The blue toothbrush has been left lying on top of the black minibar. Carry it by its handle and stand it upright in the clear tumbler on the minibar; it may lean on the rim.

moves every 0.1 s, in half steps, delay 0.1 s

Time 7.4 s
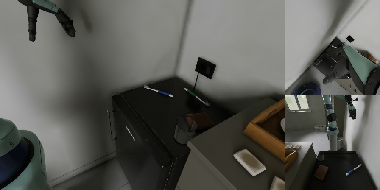C536 R426539384495600507572499569096t515488623i521606624m504606625r487607622l472604602e409459268

hold
Rm500498500
Ri498500500m500481499r500489501l500498501
Ri496500500m500456485r500458494l502476507
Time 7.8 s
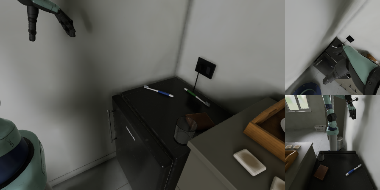C536 R426539384495600507572499569096t515488623i521606624m504605625r487607622l472604602e409459268

Ri495500500m502444462r502436467l506446496
Ri496500500m502457456r503447447l507438468
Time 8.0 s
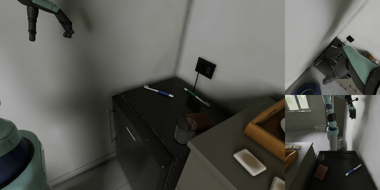C536 R426539384495600507572499569081t515488623i518606624m504563611r488565615l474579609e409459268

Rm502480467r502475452l504460454
hold
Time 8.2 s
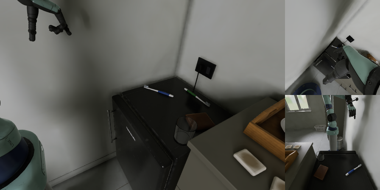C536 R426539384495600507573499569073t515488623i516605624m506546586r490540582l478542588e409459268

Rm500498493l501500485
Rt500501501i500498501m500500495r500500497l501500494
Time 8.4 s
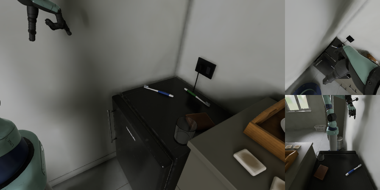C536 R426539384495600507572499569072t515488623i515605624m506543578r490540568l478539564e409459268

R509506504497496498500t500512502i500484500l501500496
R527516510492490497500t500511501
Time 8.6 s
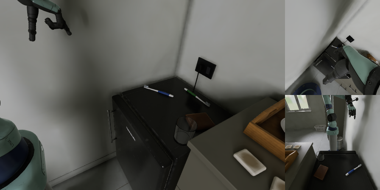C536 R426539384495600506572499569071t515488623i515604624m506543575r490540566l479539562e409459268

R549530520487480494500t500514501
R570544528481474493500i500489486
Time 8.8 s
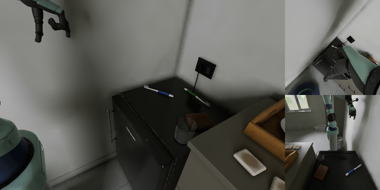C536 R430541385497600502568501573053t515499625i516589624m506544574r490540566l479539560e410457272

R584554535477472488500i501488483
R593558541475472487500t500501497i501490485
